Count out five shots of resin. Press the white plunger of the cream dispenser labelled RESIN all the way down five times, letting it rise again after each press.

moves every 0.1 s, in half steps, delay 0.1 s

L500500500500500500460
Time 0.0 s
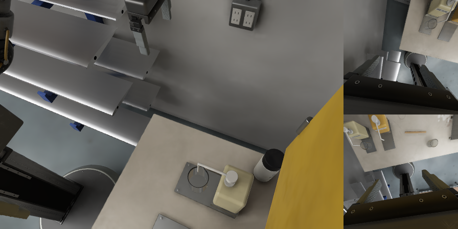C561 R440583245500600500460500409110e380521220 L485606361500600500459500409110e430530394

L504506490498502498460
L512514478495506495460
L526526456489510490500
L539538435486516484460
L545548422483520481460
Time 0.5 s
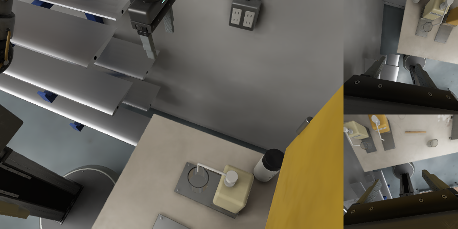C561 R439583246500600500460500409110e380521220 L489610355505600495455498411073e432532395

L549552413479522478460
L551552411480522476460
L551552409480522476463
L551550409478522476500
L552550407477522478500
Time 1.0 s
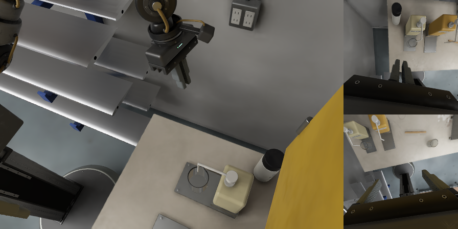C561 R440583246500600500459500409110e380521220 L502623333521595477438495422001e443541394

L551552409478522476500
L551552409480522476500
L549550409478522476500
L547548410478522476500
L544546416479522478500
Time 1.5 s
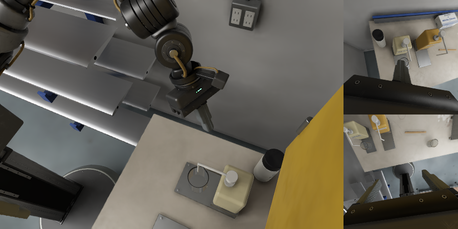C561 R440584245500600500460500409110e380521220 L515636309532583455423496437000e456553388

L541540426483518481500
L532532440486514484500
L521522457490510488500
L512512478493506493500
hold
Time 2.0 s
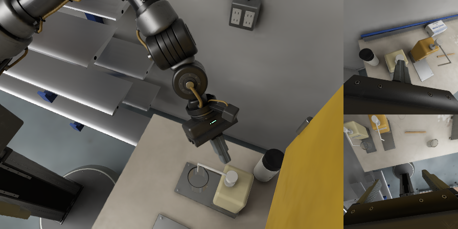C561 R440584245500600500460500409110e380521220 L523645294536573441415500448000e465565381

L500500498
hold
hold
L506510491
L511520482
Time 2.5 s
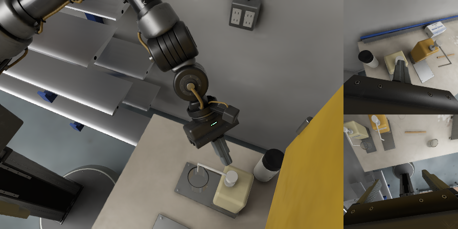C561 R440584245500600500459500409110e380521220 L524645293536572440415500448000e465566380

L514532474
L516538474
L511540482
L506536491
L503526496
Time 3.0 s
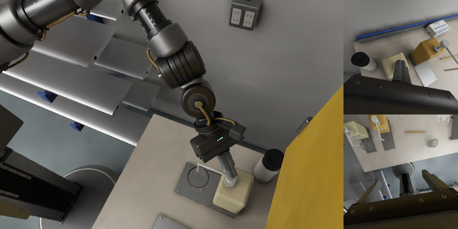C561 R440584245500600500459500409110e380521220 L527654288536572441415500448000e469571374

L500520500
L500520500
hold
hold
hold
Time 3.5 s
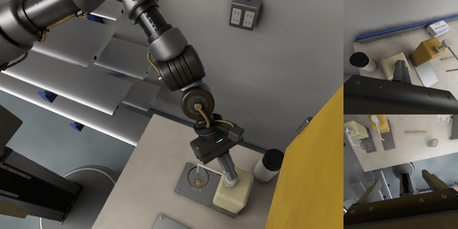C561 R439583246500600500460500409110e380521220 L527655288537571440415500448000e470573373

hold
hold
hold
hold
hold
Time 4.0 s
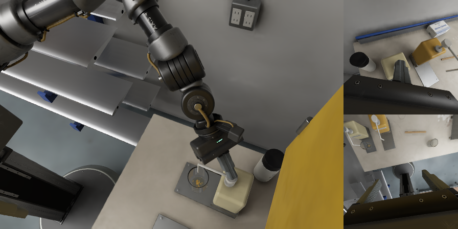C561 R439583246500600500459500409110e380521220 L527655288537571440415501448000e470573373

hold
hold
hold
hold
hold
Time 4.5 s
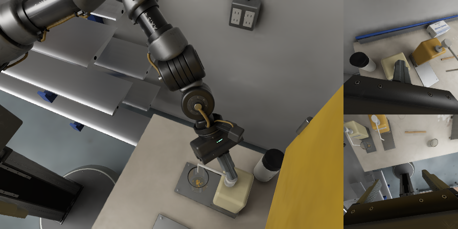C561 R439583246500600500459500409110e380521220 L527655288537571440415501448000e470573373

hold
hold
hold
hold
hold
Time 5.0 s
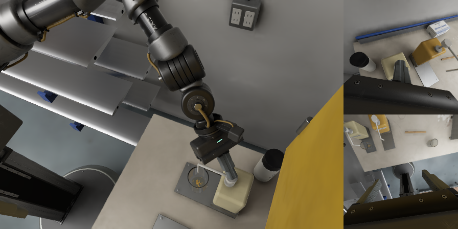C561 R439583246500600500459500409110e380521220 L527655288537571440415501448000e470573373

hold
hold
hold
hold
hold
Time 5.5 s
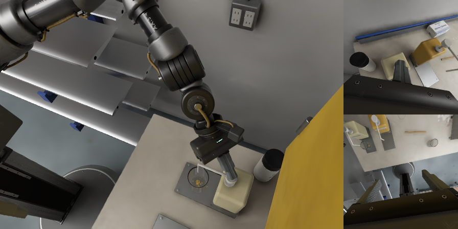C561 R439583246500600500459500409110e380521220 L527655288537571440415501448000e470573373

L500530500e505504485
L500542498e506502473
L500544498e506504473
L500542498e506506479
hold
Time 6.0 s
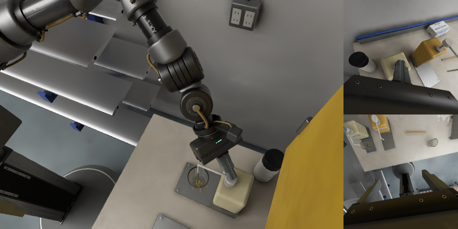C561 R438583246500600500460500409110e380521220 L527657288538569439415501448000e470572371

hold
hold
hold
hold
hold
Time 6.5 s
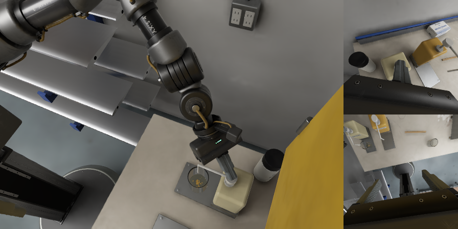C561 R438583246500600500460500409110e380521220 L527657288538569439415501448000e470572370

hold
hold
L500548500e508512479
L500556500e508512473
Le508512475
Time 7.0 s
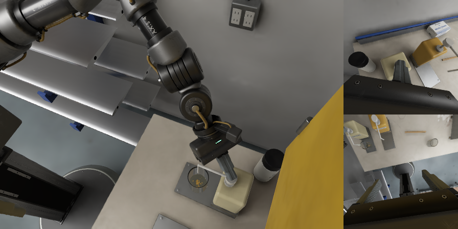C561 R438583246500600500459500409110e380521220 L527657288539569439415501448000e470572370

hold
hold
hold
L511508498500500502510
L511508498500500502505
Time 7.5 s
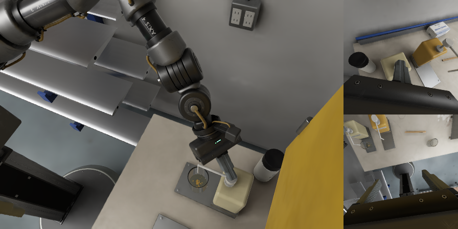C561 R438583246501600500460500409110e380521220 L527657288539568438415502448000e470571369

hold
L507522497504500503500
hold
hold
hold
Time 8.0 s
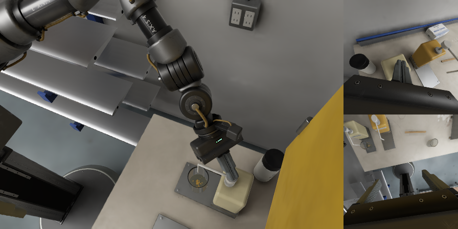C561 R439583246500600500459500409110e380521220 L528655287539567437415501448000e470570370

hold
hold
hold
hold
hold
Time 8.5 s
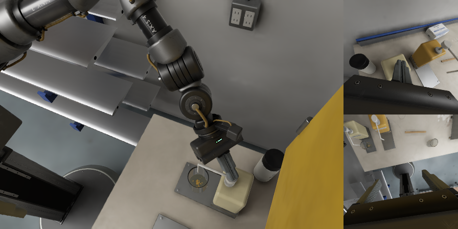C561 R439583246500600500460500409110e380521220 L528656287539567437415501448000e470570370

hold
hold
hold
hold
hold
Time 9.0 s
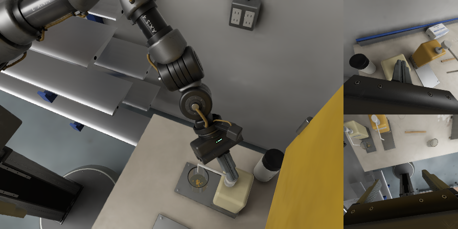C561 R439583246500600500460500409110e380521220 L528656287539567437415501448000e470570370

hold
hold
hold
L506508501
L506494499
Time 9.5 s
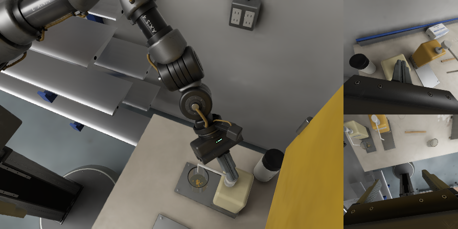C561 R439583246500600500460500409110e380521220 L528655287539567437415501448000e470570370

L506488499
L504482499
L500484500
hold
hold
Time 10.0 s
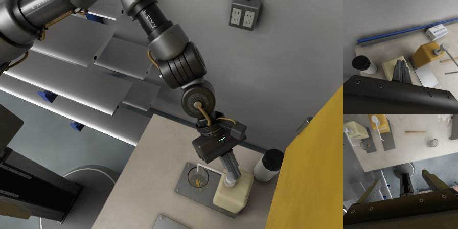C561 R440584245500600500459500409110e380521220 L529652287539569438415501448000e469567370

hold
hold
hold
L496524501504502503500
L491546505507502507500
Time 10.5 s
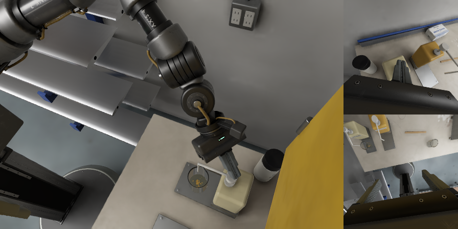C561 R440584245500600500460500409110e380521220 L529652287539569438415501448000e469567370

L491556503
L493558503505500505500
L493554503
L495552503
hold
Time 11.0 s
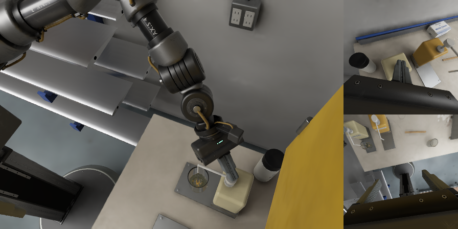C561 R438583246500600500460500409110e381521220 L528657287539569439415502448000e470571368

R511504498
hold
hold
hold
hold
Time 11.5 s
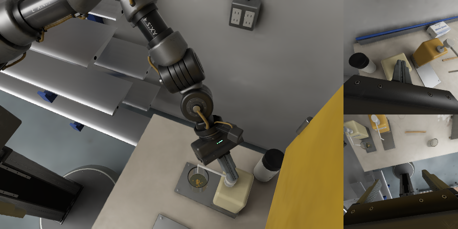C561 R438583246500600500459500409110e381521220 L528657287539569439415501448000e470571369

hold
hold
hold
L493530503
L493508503
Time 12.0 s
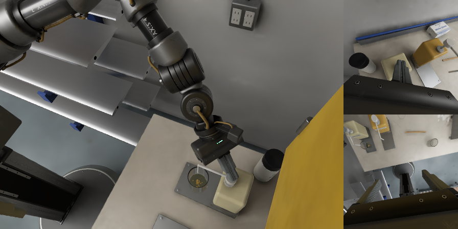C561 R438583246500600500459500409110e381521220 L528657287539569439415501448000e470571369

L494492501
L494482501
L494484501e497492506
Le500504510
R498500500 L498514500
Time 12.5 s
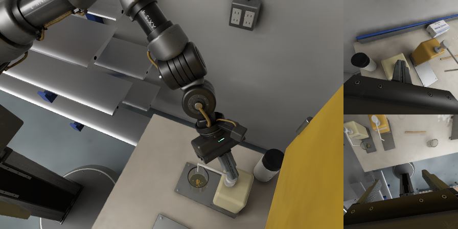C561 R440584245500600500459500409110e380521220 L527653288536572441414500448000e469567369

L500540500
L502554500
L502556500e511526484
L502556500e509520479
R511504498 L502552500e507514481
